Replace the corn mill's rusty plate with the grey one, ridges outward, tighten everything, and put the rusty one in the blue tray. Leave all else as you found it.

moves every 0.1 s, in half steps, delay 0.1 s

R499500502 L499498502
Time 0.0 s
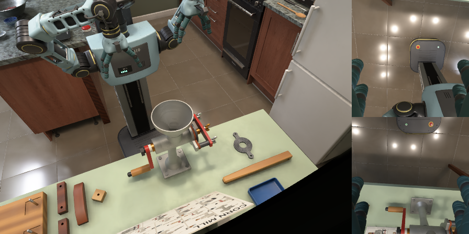C549 R443624421500600500590500544112t519434631i519566631m481566631r481434631e371593426 L511610451500600500410500456112t519566631i519434631m481434631r481566631e523593517

R499494502 L499494502
R499482502e501484498 L499482502e501484498
R497464501e500466500 L496466502e500466500
R496446502e500450500 L496446502e499448497
R496432502e503442502 L496432502e496440495
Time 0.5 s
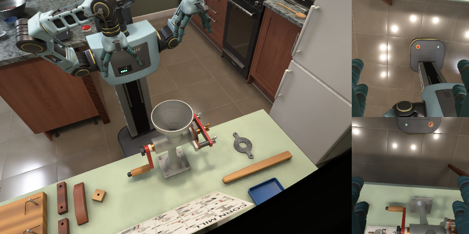C549 R443622421500600500590500544112t519434631i519566631m481566631r481434631e371591426 L512608451500600500410500456112t519566631i519434631m481434631r481566631e523591516

R498432503e504440500 L499432502e496440495
R499436502e504442500 L499434502e498440496
R499440502e501442498 L499440502e499442497
R499442502e501442498 L499442502e501442498
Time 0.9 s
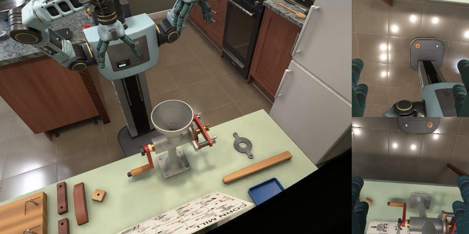C549 R443612421500600500590500544112t519434631i519566631m481566631r481434631e371582426 L511598451500600500410500456112t519566631i519434631m481434631r481566631e522582516

R499442502e500442500 L497442501e501442498
R497448501e498444499 L496448502e503444502
R497462501e497452498 L496462502e505452503
hold
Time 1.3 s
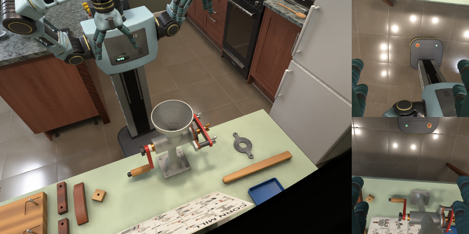C549 R443604421500600500590500544112t519434631i519566631m481566631r481434631e371573426 L511590451500600500410500456112t519566631i519434631m481434631r481566631e522573516

L499492502
hold
hold
R498498503
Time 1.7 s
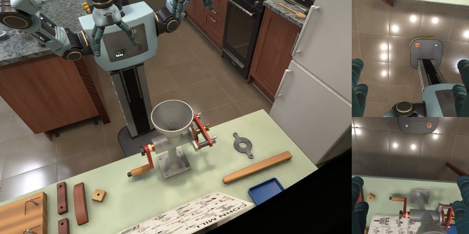C549 R443601420500600500590500544112t519434631i519566631m481566631r481434631e371570426 L511587451500600500410500456112t519566631i519434631m481434631r481566631e523569517

hold
hold
R481506497497500498500e482512487 L489502495495488511500e515510495
R461512487495500497500e462524478 L480506487491474522500e531524491
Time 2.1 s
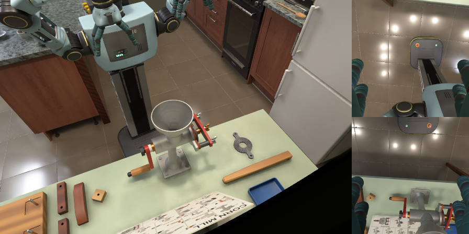C549 R443601421500600500590500544112t519434631i519566631m481566631r481434631e371570426 L511587451500600500410500455112t519566631i519434631m481434631r481566631e523569517

R431524475492500495500 L464512475487454544500e557544489
R405532466487500494500 L451516465483440560500e572562491
R388540460484500492500 L441518458487428577500e580574496
R377542458483500494500 L438520456490424586500e575578509
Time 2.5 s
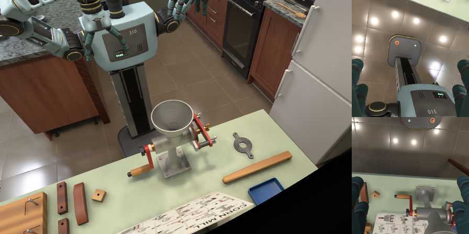C549 R433605416503600495590499544112t519434631i519566631m481566631r481434631e361574423 L506589446479597491426478437112t519566631i519434631m481434631r481566631e530574515

R373544458483500494500 L435522457498424593500e570584516
R373544458483500494500 L435522454505428598500e563586523
R373546458483500494500e391614500 L435524454513434603500
R374546456483500494500 L436524452518440606500
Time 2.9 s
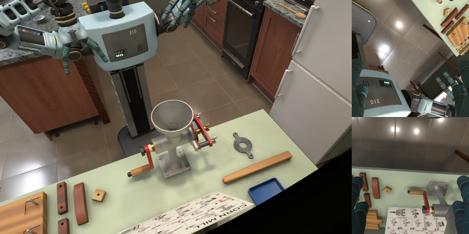C549 R416611410507599487590499544112t519434631i519566631m481566631r481434631e342585423 L496592440447581475467454418112t519566631i519434631m481434631r481566631e541586517

R372546455481500493500 L434526451526448609500
R376544457481500493500 L436526452529456608500
R387540462484502495500 L443524459528466598500
R403536467486502496500 L451520465526476585500
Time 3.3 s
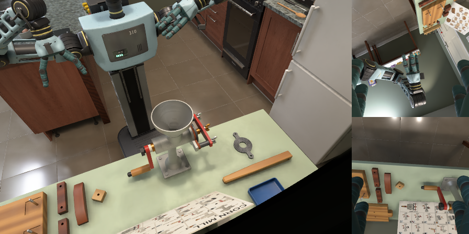C549 R397618403513597478589499545112t519434631i519566631m481566631r481434631e326606425 L485595431420547463518460410112t519566631i519434631m481434631r481566631e547598521

R417532471488500497500 L460518470524482574500
R410534469488500497500e463586550 L463516472522488566500e512530496
R398536464486500496500e460586571 L466516476519490559500e510530485
R381542460484502495500e459584595 L474512481514494545500
